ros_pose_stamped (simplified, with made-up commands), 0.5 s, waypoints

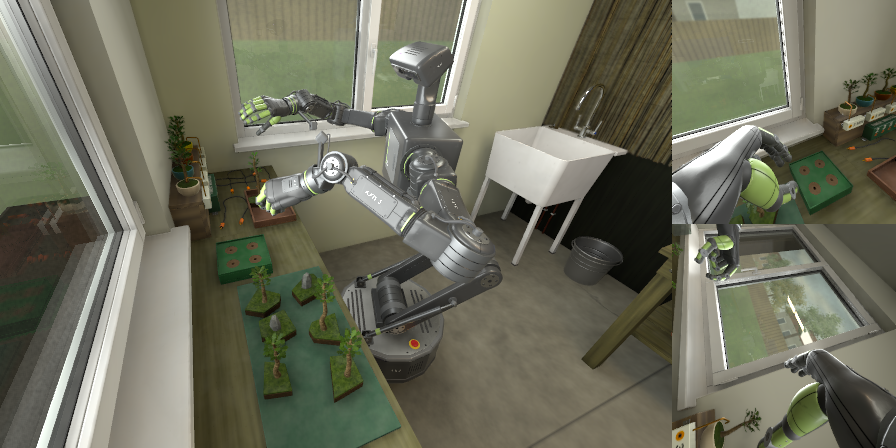R 561 -52 384, 80 28 -53, 12 79 60, 96, tips 15 -12 123, 21 106 124, 4 106 125, -13 107 122, -28 104 102. L 444 283 293, 28 -47 -84, -95 -27 -16, 27, tips 15 -26 124, 23 -67 125, 6 -68 125, -10 -40 66, -21 -39 60. Base. Camera 316 956 707, -3 -82 -58, -100 2 3
right_pose: {position: {x: 0.5608, y: -0.0520, z: 0.3844}, orientation: {x: 0.194, y: 0.852, z: 0.257, w: 0.412}}
right_gripper: {position: 0.0960}
right_thumb: {thumb_x: 0.0150, thumb_y: -0.0121, thumb_z: 0.1231}
right_index: {index_x: 0.0211, index_y: 0.1057, index_z: 0.1242}
right_middle: {middle_x: 0.0040, middle_y: 0.1064, middle_z: 0.1253}
right_ring: {ring_x: -0.0125, ring_y: 0.1067, ring_z: 0.1216}
right_little: {little_x: -0.0282, little_y: 0.1044, little_z: 0.1022}
left_pose: {position: {x: 0.4438, y: 0.2830, z: 0.2931}, orientation: {x: 0.750, y: -0.598, z: 0.266, w: 0.102}}
left_gripper: {position: 0.0269}
left_thumb: {thumb_x: 0.0146, thumb_y: -0.0257, thumb_z: 0.1242}
left_index: {index_x: 0.0231, index_y: -0.0674, index_z: 0.1249}
left_middle: {middle_x: 0.0065, middle_y: -0.0678, middle_z: 0.1249}
left_ring: {ring_x: -0.0100, ring_y: -0.0401, ring_z: 0.0662}
left_little: {little_x: -0.0215, little_y: -0.0392, little_z: 0.0598}
base: {forward: 0.0000, left: 0.0000, turn_left: 0.000}

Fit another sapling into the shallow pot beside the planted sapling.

right_pose: {position: {x: 0.5025, y: -0.0064, z: 0.3340}, orientation: {x: 0.354, y: 0.905, z: 0.237, w: -0.003}}
right_thumb: {thumb_x: 0.0149, thumb_y: -0.0120, thumb_z: 0.1231}
right_index: {index_x: 0.0211, index_y: 0.1056, index_z: 0.1242}
right_ring: {ring_x: -0.0126, ring_y: 0.1067, ring_z: 0.1216}
right_little: {little_x: -0.0282, little_y: 0.1043, little_z: 0.1022}
left_pose: {position: {x: 0.4427, y: 0.2822, z: 0.2932}, orientation: {x: 0.750, y: -0.600, z: 0.260, w: 0.099}}
left_gripper: {position: 0.0261}
left_thumb: {thumb_x: 0.0145, thumb_y: -0.0258, thumb_z: 0.1242}
left_index: {index_x: 0.0232, index_y: -0.0669, index_z: 0.1249}
left_middle: {middle_x: 0.0065, middle_y: -0.0679, middle_z: 0.1248}
left_ring: {ring_x: -0.0101, ring_y: -0.0402, ring_z: 0.0657}
left_little: {little_x: -0.0209, little_y: -0.0388, little_z: 0.0592}
base: {forward: -0.0002, left: 0.0001, turn_left: 0.000}
